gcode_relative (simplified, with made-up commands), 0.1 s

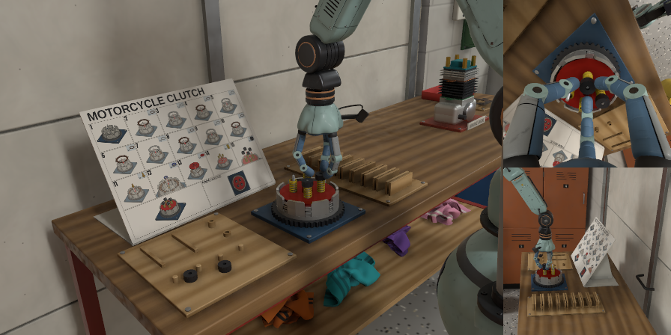R 411 -18 950, 0 0 -100, -37 93 0, 26, tips 0 -21 146, 18 10 147, -18 11 147. Base. Camera -214 694 1334, 72 -59 -37, -65 -75 -6

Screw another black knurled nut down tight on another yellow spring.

G91 G1 X0.0 Y0.0 Z-2.0 A0.0 B0.0 C12.8 S26.0
